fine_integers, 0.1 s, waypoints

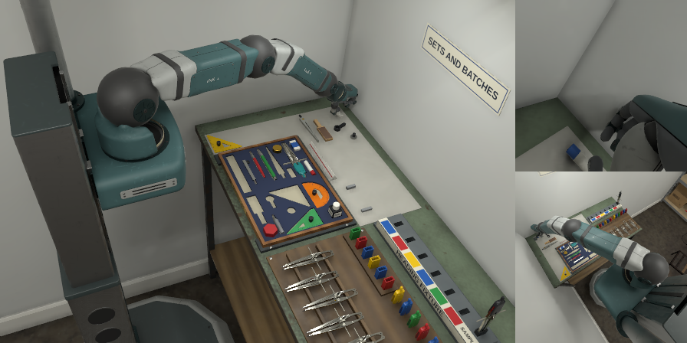R 772 313 851, 13 17 -98, 96 24 16, 13, tips 17 27 107, 17 67 108, 6 44 74. Base. Camera -33 -840 1893, 29 66 -70, 93 -38 3
77163,31316,85055,-19084,-24719,-3275,1338,1725,2694,10656,1717,6699,10804,607,4365,7399,0,0,0

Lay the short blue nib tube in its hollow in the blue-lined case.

77546,30223,85044,-17688,-27281,-1759,1315,1701,2700,10662,1684,6700,10793,625,4287,7290,-6,0,-5
